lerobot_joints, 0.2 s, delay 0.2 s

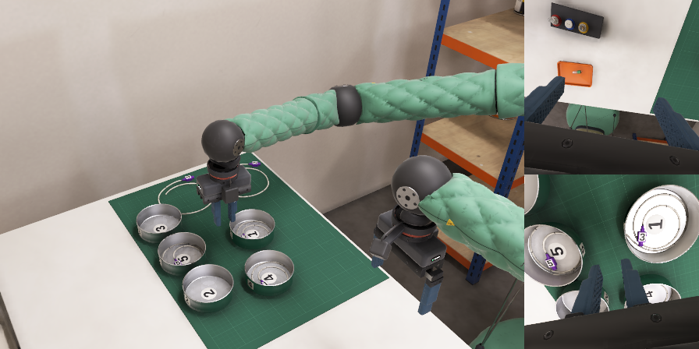R joints 66 48 -51 82 69 -106 -61, 895 -448 101, 1 0 -100, -100 6 -1, 24. L joints 96 26 -84 97 96 -98 71, 776 -14 235, 0 0 -100, 0 -100 0, 110. Torso joints 579. Camera 1314 444 953, -40 -70 -60, -87 49 1
{"right_j1.pos": 65.6, "right_j2.pos": 47.5, "right_j3.pos": -51.2, "right_j4.pos": 81.8, "right_j5.pos": 69.3, "right_j6.pos": -105.7, "right_j7.pos": -60.9, "right_grip.pos": 22, "left_j1.pos": 95.7, "left_j2.pos": 25.9, "left_j3.pos": -84.0, "left_j4.pos": 96.6, "left_j5.pos": 95.6, "left_j6.pos": -97.6, "left_j7.pos": 71.4, "left_grip.pos": 100, "t1.pos": 579.3}

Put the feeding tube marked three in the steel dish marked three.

{"right_j1.pos": 63.5, "right_j2.pos": 52.6, "right_j3.pos": -51.6, "right_j4.pos": 90.4, "right_j5.pos": 73.4, "right_j6.pos": -105.4, "right_j7.pos": -56.8, "right_grip.pos": 22, "left_j1.pos": 95.6, "left_j2.pos": 25.8, "left_j3.pos": -84.0, "left_j4.pos": 96.4, "left_j5.pos": 95.6, "left_j6.pos": -97.6, "left_j7.pos": 71.2, "left_grip.pos": 100, "t1.pos": 579.1}
